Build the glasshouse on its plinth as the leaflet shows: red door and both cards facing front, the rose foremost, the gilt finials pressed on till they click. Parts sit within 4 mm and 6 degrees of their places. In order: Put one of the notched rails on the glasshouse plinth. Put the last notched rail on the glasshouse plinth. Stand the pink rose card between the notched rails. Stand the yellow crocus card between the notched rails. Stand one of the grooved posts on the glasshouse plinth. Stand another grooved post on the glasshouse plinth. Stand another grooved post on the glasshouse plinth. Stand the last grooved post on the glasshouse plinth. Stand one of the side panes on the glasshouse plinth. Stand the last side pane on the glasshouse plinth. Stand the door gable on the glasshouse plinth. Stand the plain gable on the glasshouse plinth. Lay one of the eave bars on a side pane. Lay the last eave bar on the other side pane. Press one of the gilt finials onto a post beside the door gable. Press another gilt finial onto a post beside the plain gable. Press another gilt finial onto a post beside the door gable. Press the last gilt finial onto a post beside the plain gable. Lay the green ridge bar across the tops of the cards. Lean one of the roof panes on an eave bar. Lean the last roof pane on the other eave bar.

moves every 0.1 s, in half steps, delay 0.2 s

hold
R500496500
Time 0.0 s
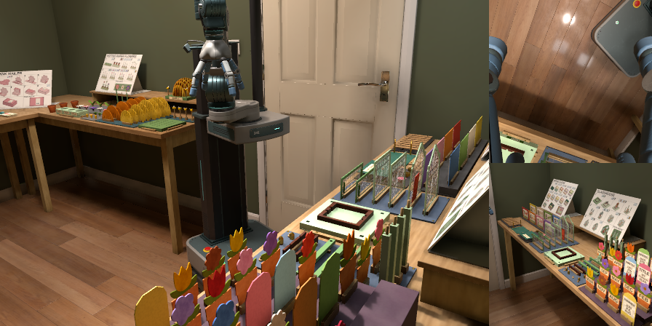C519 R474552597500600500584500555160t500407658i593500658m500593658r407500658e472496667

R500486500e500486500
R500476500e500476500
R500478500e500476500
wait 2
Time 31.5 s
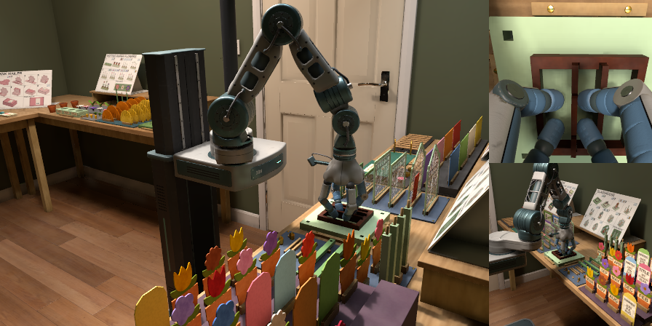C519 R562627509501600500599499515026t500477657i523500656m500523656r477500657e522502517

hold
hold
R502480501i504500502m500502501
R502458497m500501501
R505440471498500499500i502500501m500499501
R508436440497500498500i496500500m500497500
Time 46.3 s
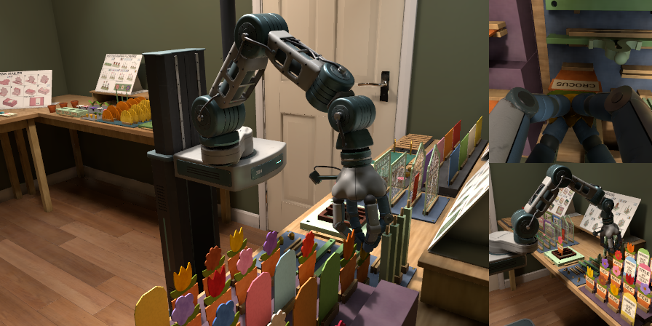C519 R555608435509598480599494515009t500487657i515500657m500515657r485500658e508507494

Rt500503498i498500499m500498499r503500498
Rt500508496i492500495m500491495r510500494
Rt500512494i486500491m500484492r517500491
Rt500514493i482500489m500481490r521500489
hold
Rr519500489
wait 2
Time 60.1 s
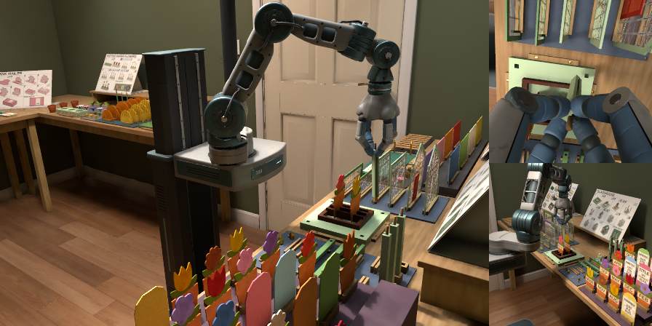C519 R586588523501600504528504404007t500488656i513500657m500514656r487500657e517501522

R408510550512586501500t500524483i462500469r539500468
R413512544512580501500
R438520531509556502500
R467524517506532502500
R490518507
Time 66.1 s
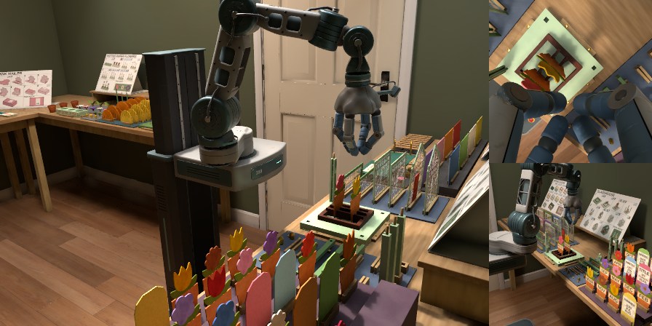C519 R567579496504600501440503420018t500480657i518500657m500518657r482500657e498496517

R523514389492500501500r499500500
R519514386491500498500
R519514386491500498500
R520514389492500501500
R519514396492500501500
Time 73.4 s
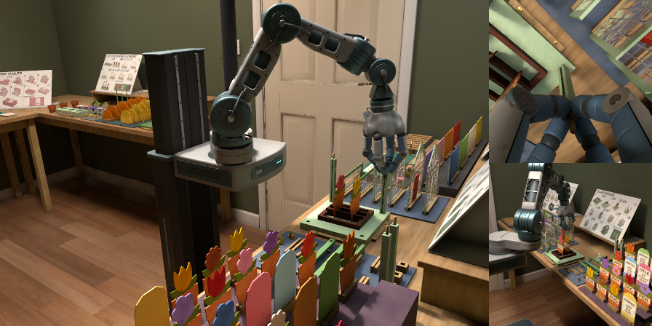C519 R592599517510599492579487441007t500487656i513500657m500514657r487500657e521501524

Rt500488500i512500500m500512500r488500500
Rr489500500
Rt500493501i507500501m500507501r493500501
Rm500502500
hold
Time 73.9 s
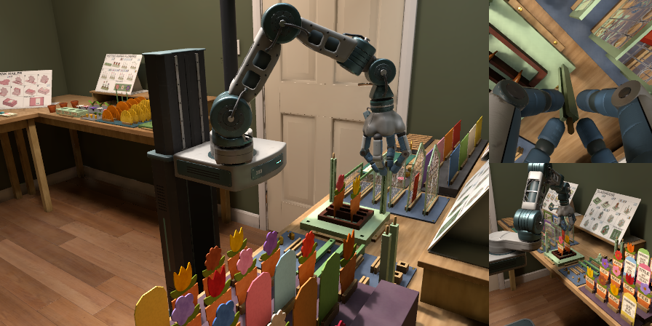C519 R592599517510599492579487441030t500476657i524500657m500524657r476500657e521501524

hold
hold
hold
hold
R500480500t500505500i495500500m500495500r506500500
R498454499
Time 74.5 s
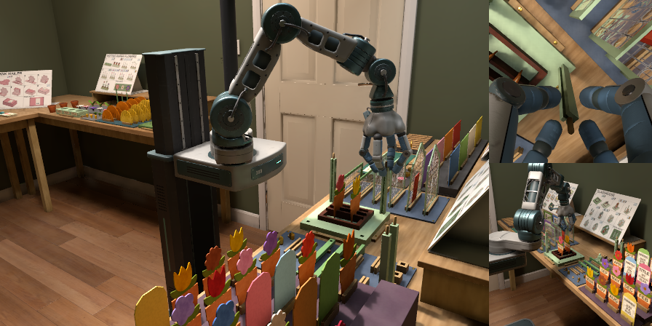C519 R592599517510599492579487440034t500473657i526500658m500526657r473500658e521501524

R498424496t500505500i495500500m500495500
R497406488t500503499i495500498m500495498r506500498
R489414459499500502500t500508496i487500494m500488494r513500494
R480438424t500501500i499500500m500500501r499500500
R472470398499500504500i503500502m500503502r496500502e482506471
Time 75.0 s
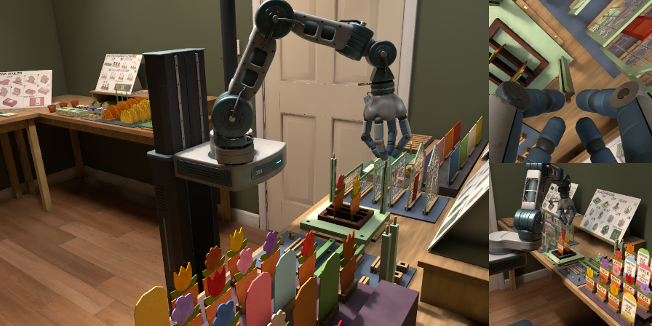C519 R592585516511599492579486441023t500479657i521500657m500521657r480500658e516498524

R470494388i506500503
R469508386499500504500t500498501r497500501
R471514387
R471516390498500503500
R471514390498500503500
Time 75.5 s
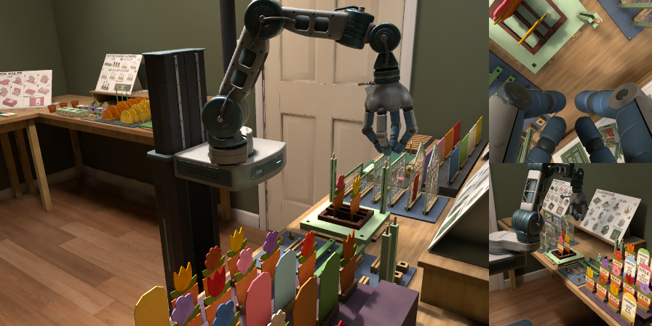C519 R585577491508599491580488441021t500480657i520500657m500520657r480500658e512499517

R470514388
R471516387498502503500
R470516388498502503500
R471516390498500503500
R472514392e513536444
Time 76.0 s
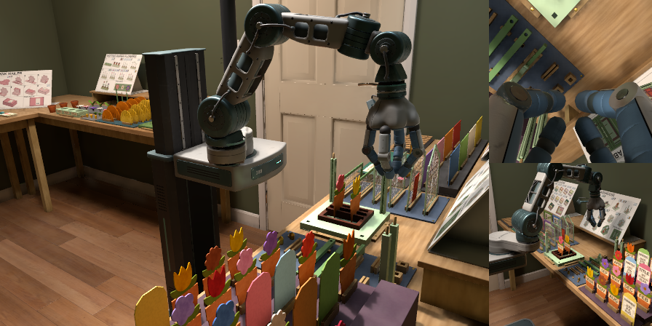C519 R578581465506599491580490441022t500479657i520500657m500520657r479500657e514503506

R472514398498500503500
R478512420
R486508446
R495502474
hold
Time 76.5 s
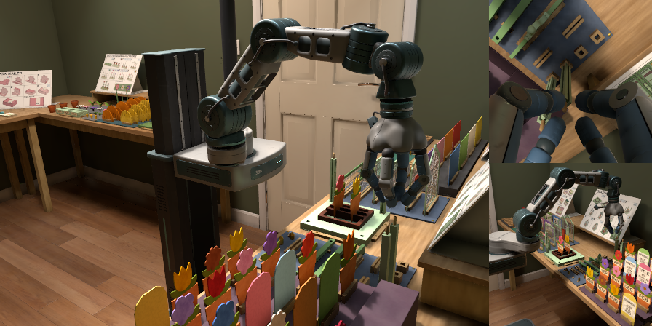C519 R569585436503600490580492441022t500479657i520500657m500520657r479500657e517511493

hold
hold
hold
R503516500497500510500
R504532501494502521500
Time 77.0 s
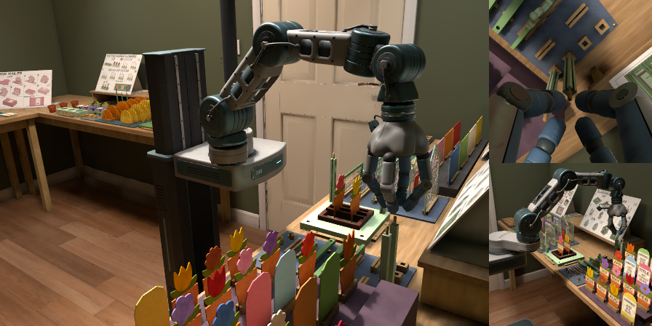C519 R569585432503599490580492441022t500479657i520500657m500521657r479500657e518512491

R506548505494502521500
R502550504495500514500
R497542500498500506500
R498532499
R500518500
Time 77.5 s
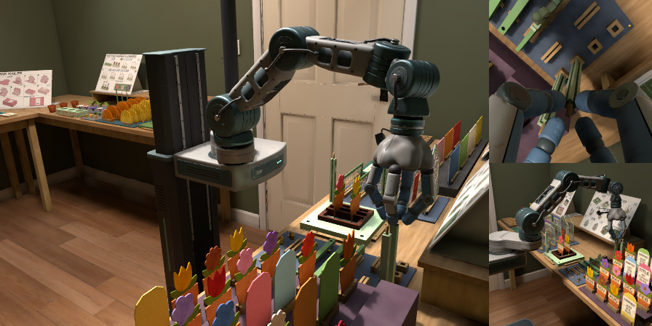C519 R569593432491599487580499440022t500479657i520500657m500521657r479500657e527515492

hold
hold
hold
R502500501t500505500i495500500m500495500r505500500
hold
Rt500505500i495500500m500495500r505500500
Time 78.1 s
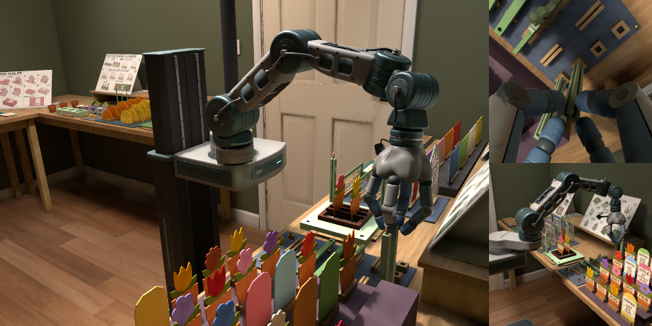C519 R569598432490599486580500440022t500479657i520500657m500521657r479500657e528517491

Rt500505500i495500500m500495500r505500500
Rt500505500i495500500m500495500r505500500
Rt500505497i492500496m500492496r508500496
Rt500515490i477500485m500476485r524500485
Rt500524483i464500472m500464472r536500472
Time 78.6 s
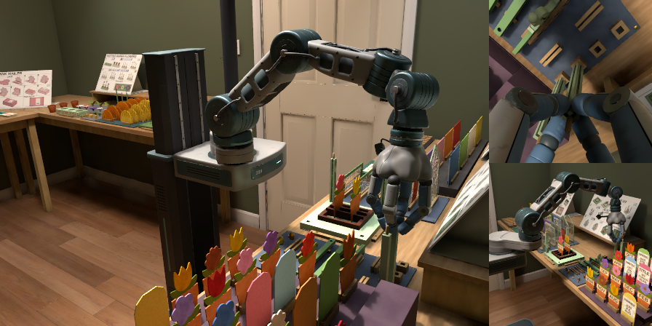C519 R569598432490599486580500440010t500486658i515500659m500515659r485500658e528517491

Rt500526481i461500468m500461468r539500468
hold
Rt500525483
R498500499
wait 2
R500478500
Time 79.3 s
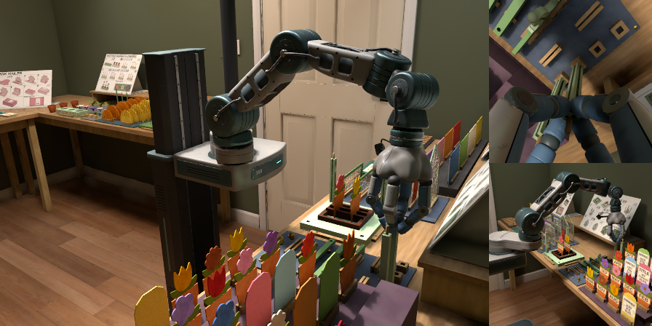C519 R569598432490599486580500440007t500487656i513500657m500513657r487500657e528517491

R499454502
R498426503499502502500
R495410509499506502500
R487418540500524500500
R474440573500542500500
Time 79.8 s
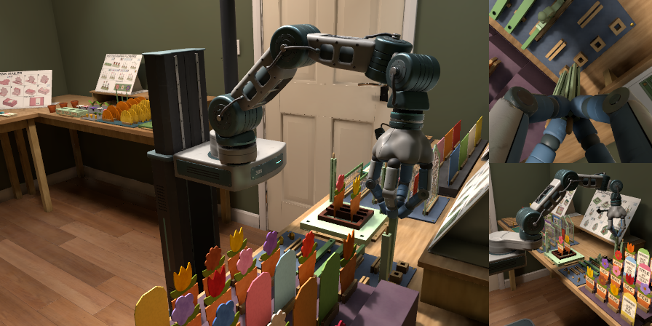C519 R568587432490599486580499439007t500487656i513500657m500513657r487500657e528514493

R460472595500554500500e450470542
R456498603501560498500
R452516605503564500500
R452522605503564500500
R458524607503564500500
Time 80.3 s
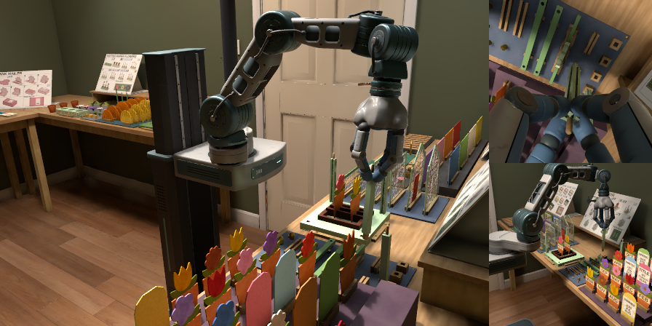C519 R560577453487599491549498413007t500487656i513500657m500513657r487500657e519506503

R455524607502564497500
R455522607502562497500
R455522607502562497500
R457524605504562498500
R455526604504562498500
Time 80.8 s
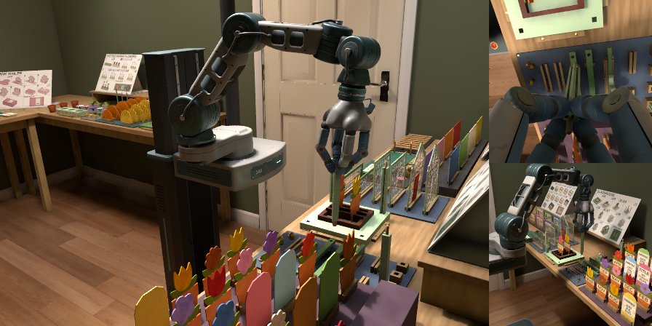C519 R549583480486599499495498400006t500487656i513500657m500513657r487500657e500506514

R458526601502562497500e441476543
R461528594502556497500t500524484m500462468e448464531
R473530565504540498500e466472514
R484530538503522500500e486486505
R494520518503510500500
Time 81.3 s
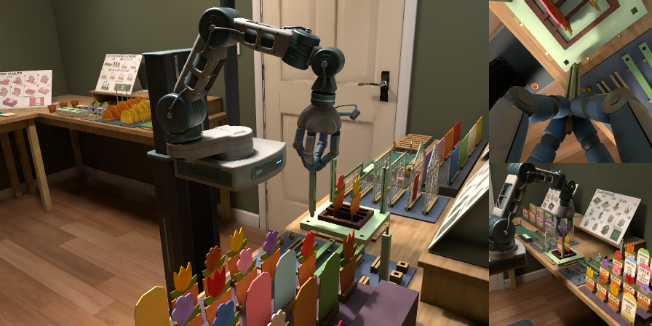C519 R539590505489599506446499416007t500487656i513500657m500513657r487500657e484502527

R498508506
hold
hold
hold
R498502499497500500500
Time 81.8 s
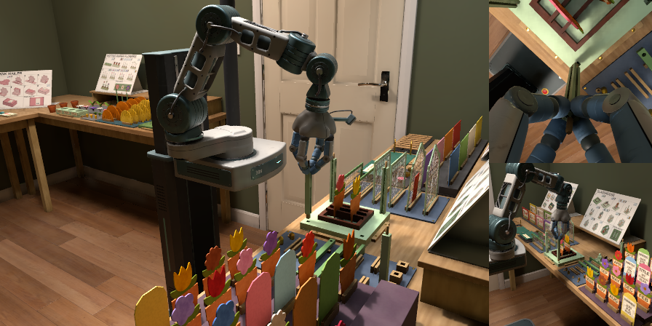C519 R538593508490599508440500420006t500487656i513500657m500513657r487500657e482501528

R500504497
R501506498497500500500e504494495
R501506498e503492492
R500506500
R499508502
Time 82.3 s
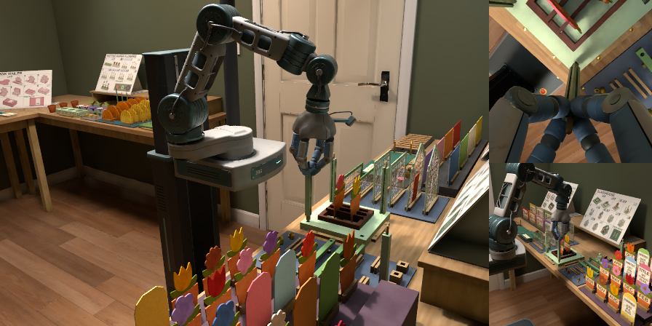C519 R538594508489599506440499420006t500487656i513500657m500513657r487500657e483500527

R500510503
R500514500
R500516500
R500516500
R500510500
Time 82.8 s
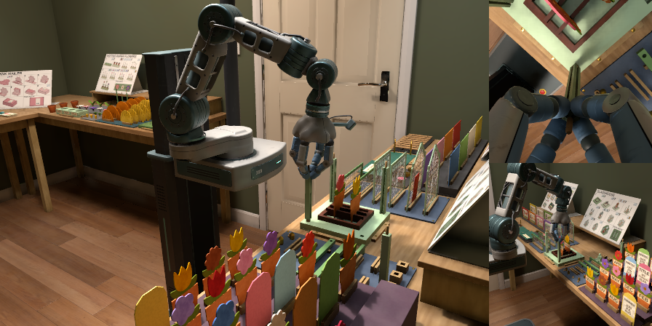C519 R538597508489599506440498420006t500487656i513500657m500513657r487500657e484500527

R500504500
Rt500523485m500461468r538500468
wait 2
Rt500512493i479500486m500478486r522500486
Rt500501500i499500500m500501500r500500501
Rt500498500i502500500m500502500r498500500
Rt500496500i504500500m500504500r496500500
Rt500489500i511500499m500510499r490500499
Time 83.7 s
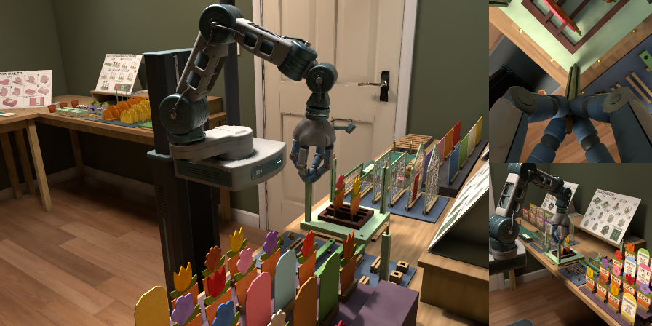C519 R538599508489599506440498420008t500486656i514500657m500514657r486500657e485501526

Rt500487500i513500499m500512499r488500499
Rt500492501i509500500m500508500r491500500
Ri504500501r496500501
Ri500500501
hold
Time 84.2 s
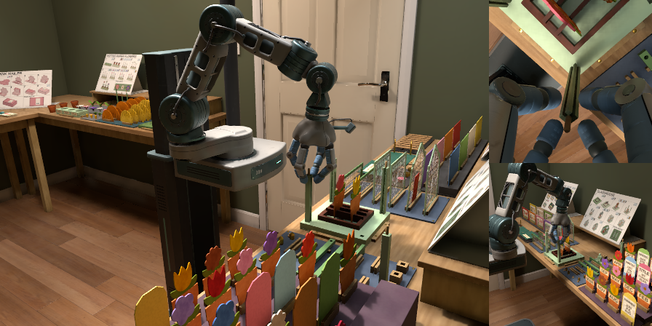C519 R538599508489599506440498420033t500473657i526500657m500526657r474500657e485501526

hold
hold
hold
hold
hold
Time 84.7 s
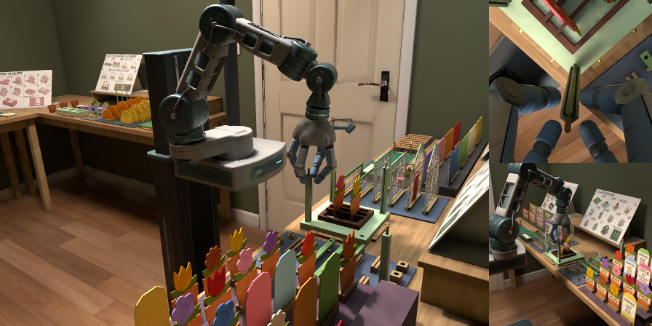C519 R538599508489599506440498420034t500473657i526500658m500526657r473500658e485501526

R500480500
R501456498
R503430490500494500500
R508418476498486499500
R517432445498470499500
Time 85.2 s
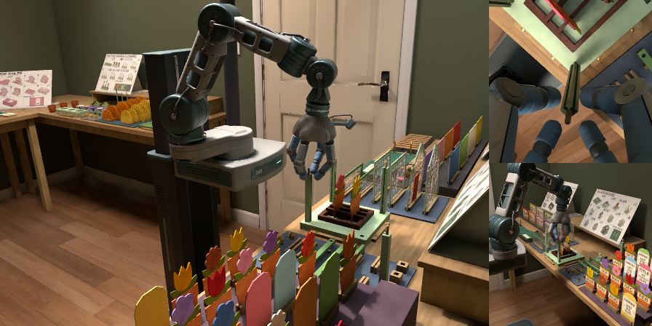C519 R538595508490599506440498420034t500473657i526500658m500526657r473500658e483500527

R525456416498456496500
R531484395498446496500
R531498390496442495500
R531506390496440495500
R531508390495442494500
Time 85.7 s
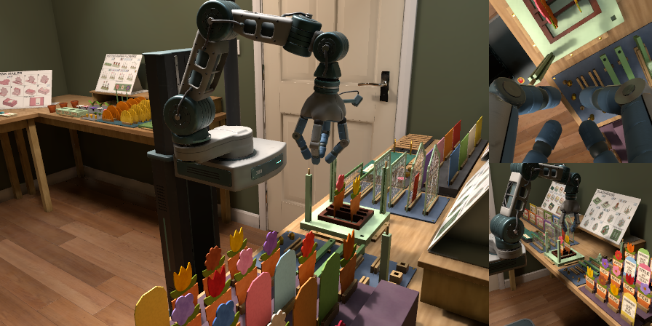C519 R542580495491600503461499408034t500473657i526500658m500526657r473500658e485499521

R531510390494442495500e542526452
R531510390494442495500e541530451
R531510390495440494500e538534444
R533510389495440494500
R530512389495442494500
